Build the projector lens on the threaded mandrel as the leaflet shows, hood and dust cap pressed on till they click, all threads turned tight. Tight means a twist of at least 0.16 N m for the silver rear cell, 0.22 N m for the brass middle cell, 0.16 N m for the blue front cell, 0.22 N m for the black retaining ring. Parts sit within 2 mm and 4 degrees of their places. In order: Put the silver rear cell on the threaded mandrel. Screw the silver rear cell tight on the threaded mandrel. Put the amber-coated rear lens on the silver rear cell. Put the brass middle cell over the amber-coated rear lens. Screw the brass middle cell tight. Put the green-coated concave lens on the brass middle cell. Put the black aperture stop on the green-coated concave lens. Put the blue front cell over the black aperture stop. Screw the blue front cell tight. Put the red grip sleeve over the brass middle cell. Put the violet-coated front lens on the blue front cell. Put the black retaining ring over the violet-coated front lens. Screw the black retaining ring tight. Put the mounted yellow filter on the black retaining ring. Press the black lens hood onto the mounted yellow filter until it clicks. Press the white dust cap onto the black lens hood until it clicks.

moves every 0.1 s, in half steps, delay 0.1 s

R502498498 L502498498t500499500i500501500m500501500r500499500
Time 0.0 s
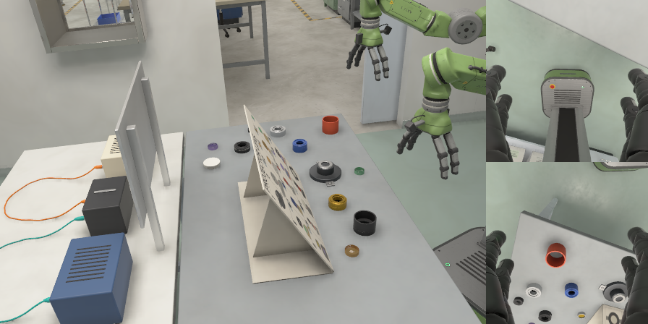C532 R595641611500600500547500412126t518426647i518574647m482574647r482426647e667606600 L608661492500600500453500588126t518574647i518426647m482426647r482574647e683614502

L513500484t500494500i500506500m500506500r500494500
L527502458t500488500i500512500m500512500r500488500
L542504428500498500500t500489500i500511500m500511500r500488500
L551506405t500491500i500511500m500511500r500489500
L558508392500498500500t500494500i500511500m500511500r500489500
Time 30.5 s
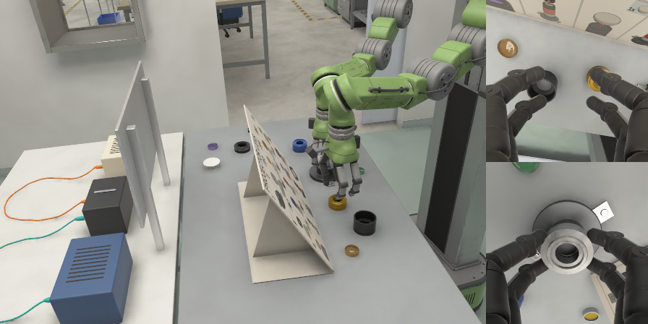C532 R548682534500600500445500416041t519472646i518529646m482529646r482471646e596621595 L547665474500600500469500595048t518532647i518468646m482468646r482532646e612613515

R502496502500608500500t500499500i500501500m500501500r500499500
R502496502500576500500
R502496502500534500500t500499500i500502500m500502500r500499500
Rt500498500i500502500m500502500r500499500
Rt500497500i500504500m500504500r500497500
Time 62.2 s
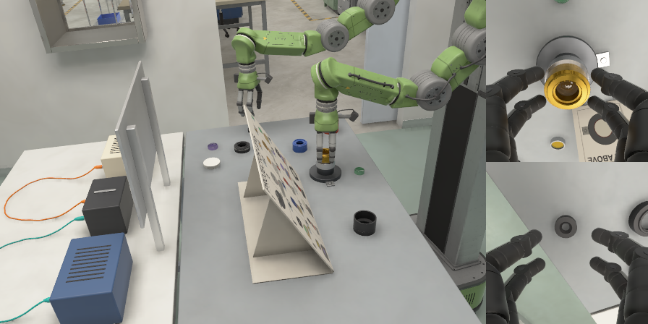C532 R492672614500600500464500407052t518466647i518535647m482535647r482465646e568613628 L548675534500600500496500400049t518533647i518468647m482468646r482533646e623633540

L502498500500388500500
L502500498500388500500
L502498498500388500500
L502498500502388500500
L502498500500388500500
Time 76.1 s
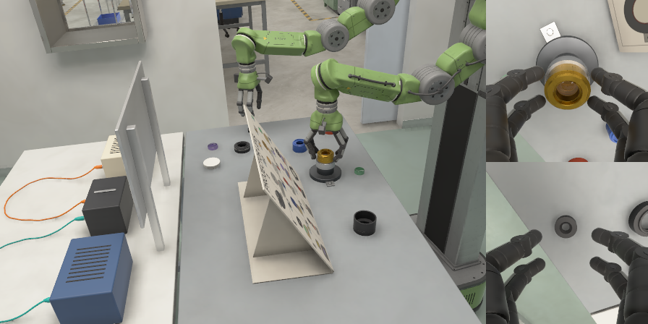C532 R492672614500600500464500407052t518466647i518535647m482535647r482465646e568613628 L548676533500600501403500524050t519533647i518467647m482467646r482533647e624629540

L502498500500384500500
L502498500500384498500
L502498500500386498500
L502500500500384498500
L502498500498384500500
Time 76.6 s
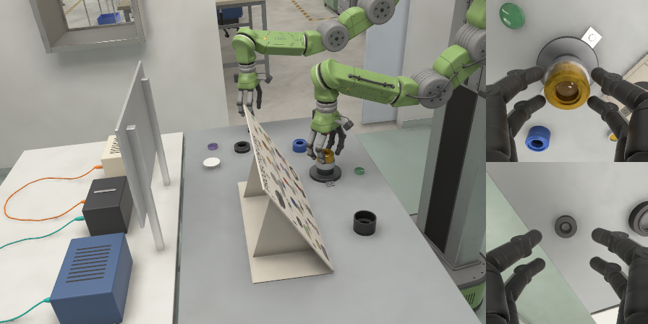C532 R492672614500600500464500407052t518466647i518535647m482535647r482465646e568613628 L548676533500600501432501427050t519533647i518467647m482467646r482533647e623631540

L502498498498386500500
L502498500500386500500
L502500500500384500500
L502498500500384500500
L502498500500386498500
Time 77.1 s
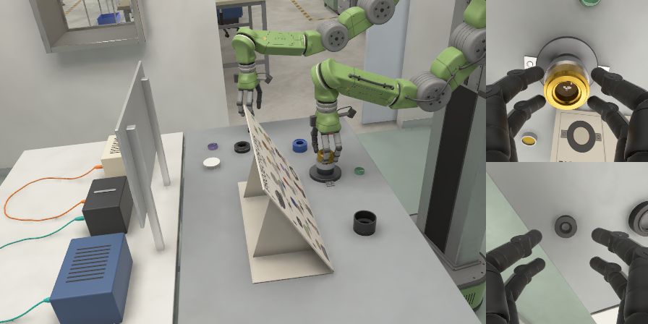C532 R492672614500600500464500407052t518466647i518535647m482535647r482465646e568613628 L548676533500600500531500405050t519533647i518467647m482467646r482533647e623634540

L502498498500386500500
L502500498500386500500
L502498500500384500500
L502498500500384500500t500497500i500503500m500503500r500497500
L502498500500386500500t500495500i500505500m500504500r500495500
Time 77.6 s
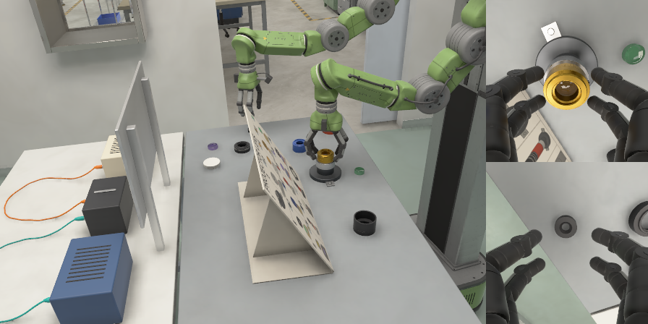C532 R492672614500600500464500407052t518466647i518535647m482535647r482465646e568613628 L548676533500600500598500481050t519533647i518467647m482467646r482533647e622635540

L504500501500392500500t500495500i500505500m500504500r500495500
L502498500500422500500t500495500i500505500m500504500r500495500
L502498500500454500500t500495500i500505500m500504500r500495500
L502498498500480500500t500495500i500505500m500504500r500495500
Lt500499500i500501500m500504500r500495500
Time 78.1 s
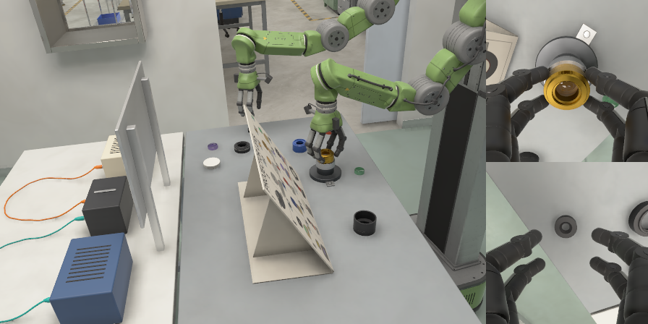C532 R492672614500600500464500407052t518466647i518535647m482535647r482465646e568613628 L548676534500600500582499557037t519526647i518473647m482472646r482527647e622636540

Lt500499500i500501500m500500501r500499500
Lt500494498i500508498m500506499r500493498
L502498498500510500500t500490497i500514496m500512497r500487496
L502498498500548500500
L502498498500588502500m500510497
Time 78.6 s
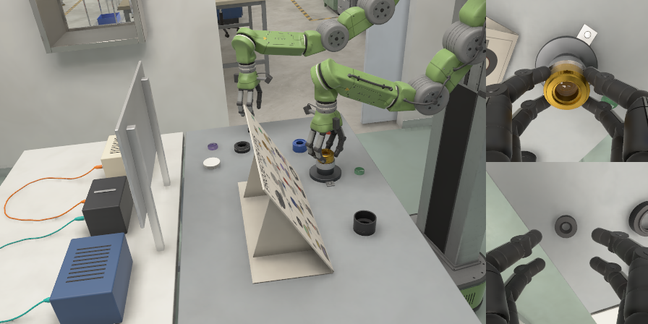C532 R492672614500600500464500407052t518466647i518535647m482535647r482465646e568613628 L548676534501600500585499553033t519524646i518475647m482475646r482525647e622636540

L502498498502606502500i500513496m500510497r500487496
L502498500502608500500t499490497i500515495m500512496r500485495
L502498500500608500500t499489497i500517495m500514496r500484495
L502498500500610502500t499488496i500518494m500515495
L502498498500610502500r500484495
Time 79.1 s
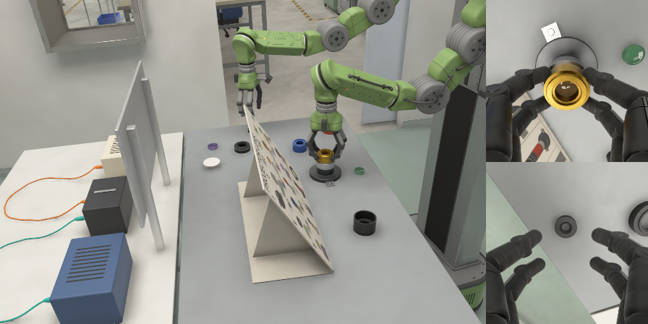C532 R492672614500600500464500407052t518466647i518535647m482535647r482465646e568613628 L548676533500600501592500461032t519524646i518475646m482475646r482524646e622635540

L502498498500608500500
L502498500500608500500
L502496500500608502500
L502496500500608502500
L502498500500608500500
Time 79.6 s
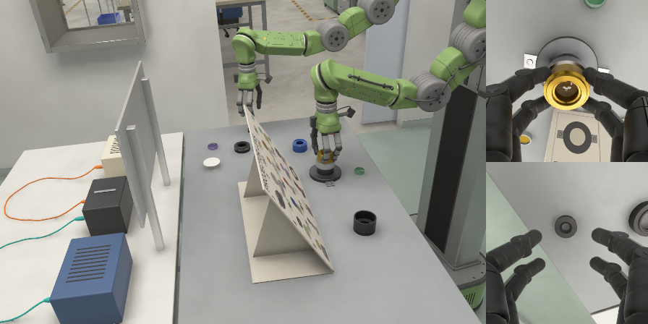C532 R492672614500600500464500407052t518466647i518535647m482535647r482465646e568613628 L548676533500600500517500401032t519524646i518475646m482475646r482524646e623634540

L502498500500608500500
L504496501502610500500
L504496501502610500500
L502498500500608502500
L504496501500608502500
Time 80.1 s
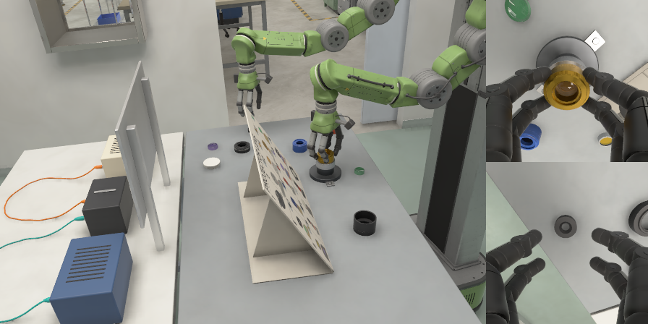C532 R492672614500600500464500407052t518466647i518535647m482535647r482465646e568613628 L548676533501600501426501433032t519524646i518475646m482475646r482524646e623631540

L504496501500610500500
L504498499500610500500
L504496499502602502500
L504496499502576500500
L504496499500554500500
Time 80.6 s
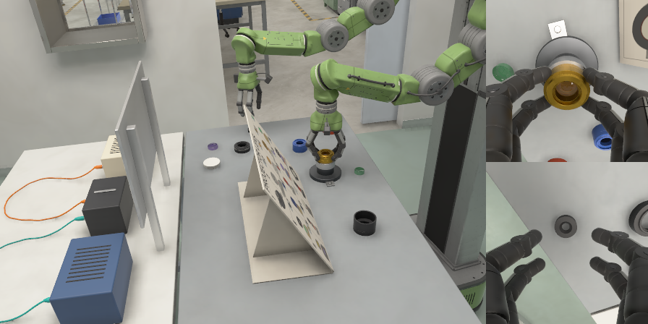C532 R492672614500600500464500407052t518466647i518535647m482535647r482465646e568613628 L548676533500600501402500522032t519524646i518476646m482475646r482524646e624629540

L504496501500542500500
L504496499500540500500
L504496499500540500500
L504496499500540502500
L504496499500540500500
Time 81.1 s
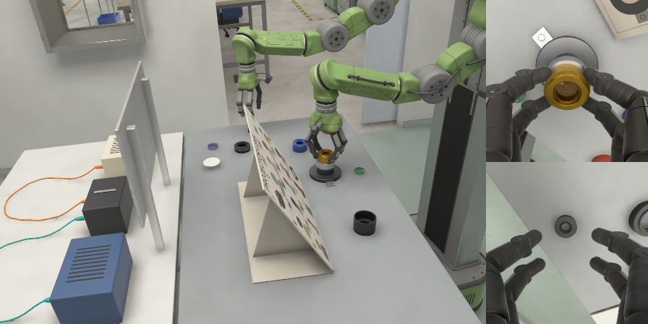C532 R492672614500600500464500407052t518466647i518535647m482535647r482465646e568613628 L548676534500600500419500558032t519524646i518476646m482476646r482524646e624627540

L502496498500540500500
L502496498500540500500
L504496499500540500500
L504496499500540500500
L502496498500540500500
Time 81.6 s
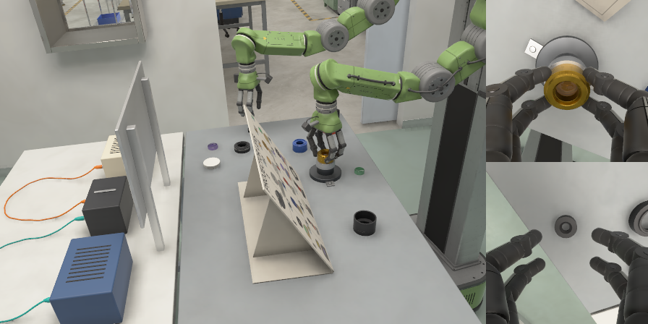C532 R492672614500600500464500407052t518466647i518535647m482535647r482465646e568613628 L548676534500600500445500584032t519524646i518476646m482476646r482524646e624626540

L504496499500540500500
L504496499500540500500
L502496498502540500500
L502496498502540500500
L504496499500542502500
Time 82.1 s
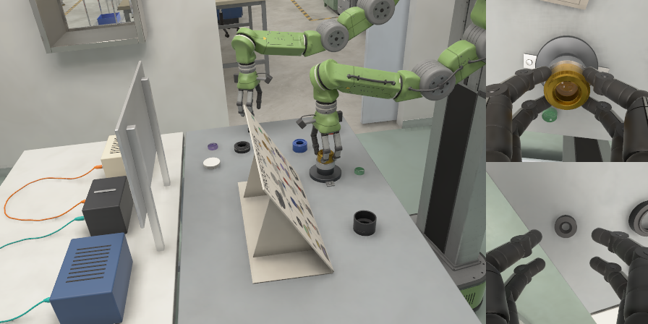C532 R492672614500600500464500407052t518466647i518535647m482535647r482465646e568613628 L548676534500600501478499598032t519524646i518476646m482476646r482524646e625625540

L504496499500540502500
L502496500500530500500
L502496500500520500500
L502496498500516500500
L502496498500516500500
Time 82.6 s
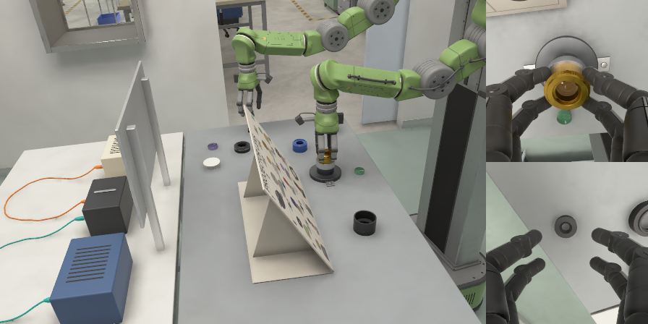C532 R492672614500600500464500407052t518466647i518535647m482535647r482465646e568613628 L548676533500600501504499600032t519523646i518476646m482476646r482525646e625624540

L502496500500516500500
L502496500500516500500t499489497r500482495
L502496500500516502500
L502496500500518502500
L502496500500518500500
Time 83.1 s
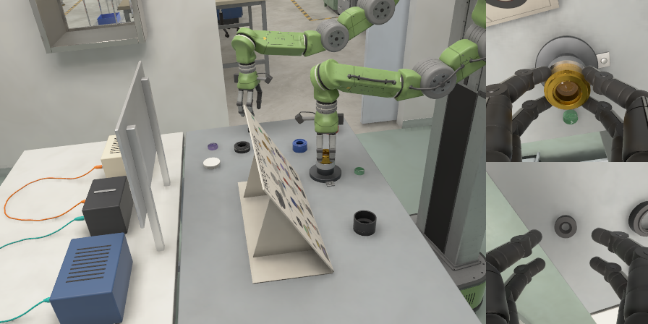C532 R492672614500600500464500407052t518466647i518535647m482535647r482465646e568613628 L548676533500600501516499599031t520523646i518475646m482477646r482525647e625624540

L502496500500516500500
L502498500500516500500
L504498501500516500500
L502498500500498500500i501517495r501482494
hold
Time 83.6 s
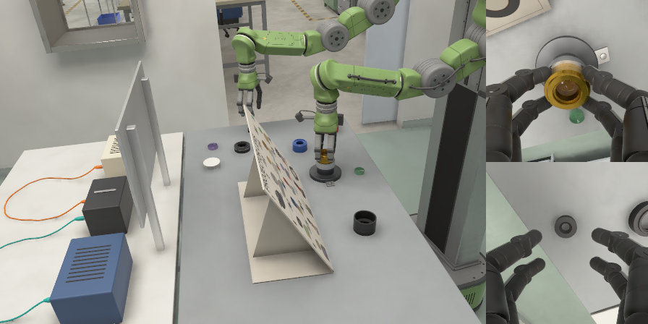C532 R492672614500600500464500407052t518466647i518535647m482535647r482465646e568613628 L548676533500600501526499596031t521522646i518476646m482477646r482524647e625623540

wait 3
Lt499493498i501513497m501511497r501487496
L502496500t499498499i500504499m500504499r500496499
Lt500501500i500499500m500499500r500501500
L502496500t500501500i500499500m500499500r500501500
L502492500t500502500i500498500m500498500r500501500
L502486500t500502500i500498500m500498500r500502500
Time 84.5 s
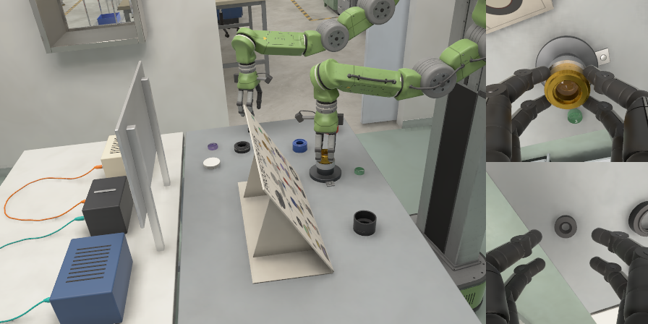C532 R492672614500600500464500407052t518466647i518535647m482535647r482465646e568613628 L548676533500600501523499597035t521525647i518474647m482474646r482526647e625623540

L502472500t499506500i500495500m500495500r500505500
L510460500500496500500t499503500i500498500m500497500r500503500
L546452501500470498500t499503500
Re496500499 L585458503499442496500t499501500e566482504
L604500506499428496500e590498508
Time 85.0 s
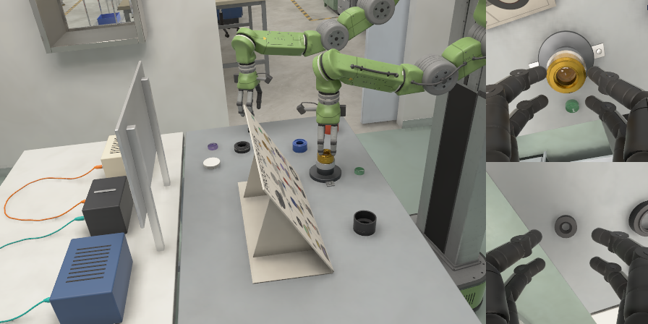C532 R492672614500600500464500407052t518466647i518535647m482535647r482465646e568613628 L552668534500600501515499599043t520529647i518470647m482470646r482530647e627621540

L604542508498428498500t499500500
L586558506498438500500
L563552500500452500500
L543538495500466500500
L530522493500478500500
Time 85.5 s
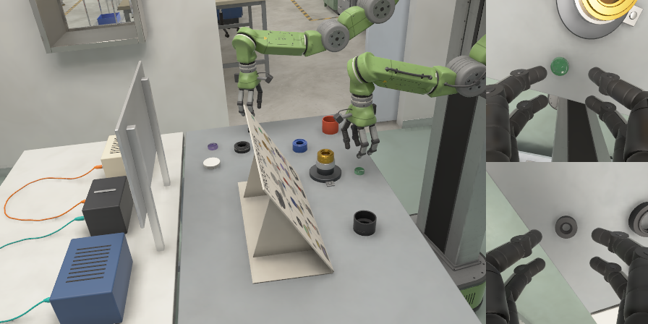C532 R492672614500600500464500407052t518466647i518535647m482535647r482465646e568614628 L575675535500600500459500591044t519530647i518470647m482470646r482530647e650626543

L517510497500488500500
L508502499
hold
hold
L502524502
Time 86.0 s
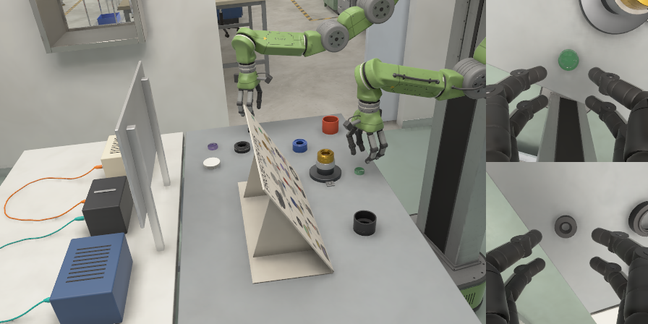C532 R492672614500600500464500407052t518466647i518535647m482535647r482465646e568614628 L579678534500600500449500586044t518530647i518470647m482470646r482530647e655628543

L501546504
L502552502
L500542500
L502528500
L502516500t500497500i500503500m500502501r500496500
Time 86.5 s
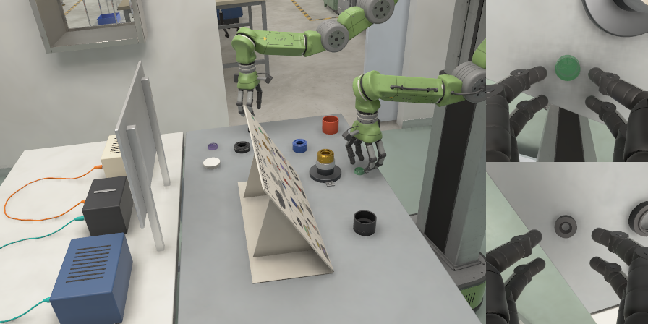C532 R492672614500600500464500407052t518466647i518535647m482535647r482465646e568614628 L578688534500600500449500586044t518530647i518470647m482470646r482530647e655631543

L502508500t500491500i500509500m500508501r500491500
L504504501t500488500i500512500m500512500r500488500
Lt500497499i500505499m500505499r500495499
L502500500t500493498i500510497m500510497r500489497
Lt500490496i500515495m500513495r500487495
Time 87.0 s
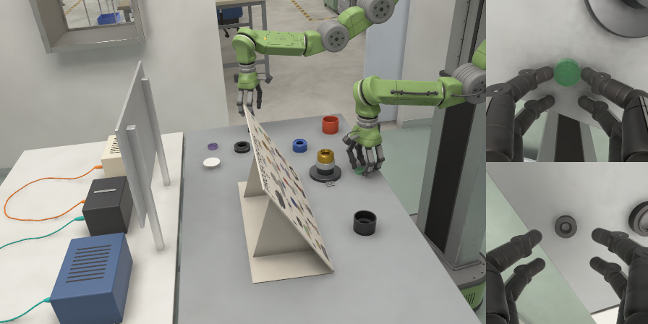C532 R492672614500600500464500407052t518466647i518535647m482535647r482465646e568614628 L579691534500600500449500586027t519522647i518478647m482479647r482521647e655631543

Li500513496
Lt500490497i500514496r500493498
hold
Lm500501500
hold
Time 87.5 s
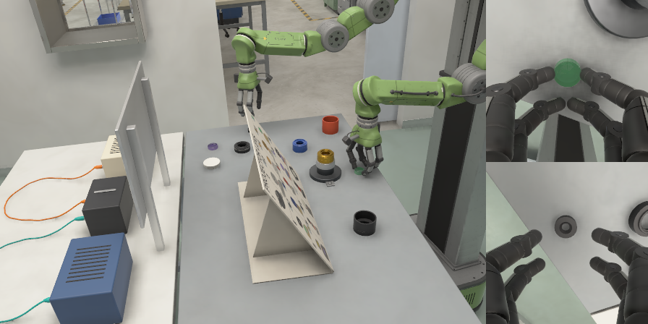C532 R492672614500600500464500407052t518466647i518535647m482535647r482465646e568614628 L578691534500600500449500586025t518520646i518480647m482492642r482508643e655632543

L502496500
L502486500
L500474502
L488460514500498498500
L474446526501494496500
L460426534503490494500
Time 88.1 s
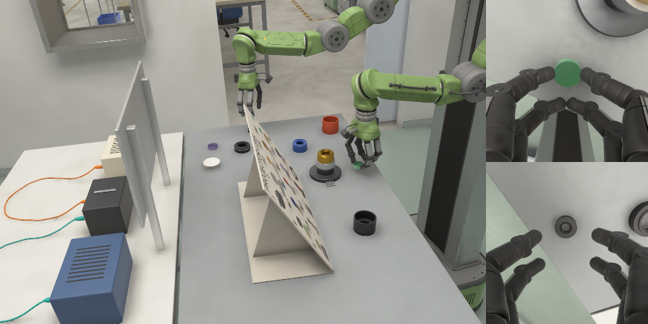C532 R492672614500600500464500407052t518466647i518535647m482535647r482465646e568614628 L577685536501600500448500585025t518520646i518480647m482492642r482507643e654630543

L450410533505486493500
L435406516507486491500
L426420496507486491500
Re498500500 L428456481505488493500e413450488
L439492474503490496500e429470487
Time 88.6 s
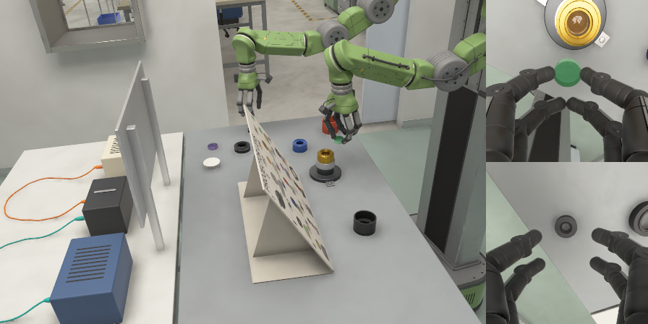C532 R492672614500600500464500407052t518466647i518535647m482535647r482465646e568614628 L560664540507600506438500579025t518520646i518480647m482492642r482507643e634620542

Re496494499 L457512479502494498500
L476516488502496500500
L491510494
hold
hold
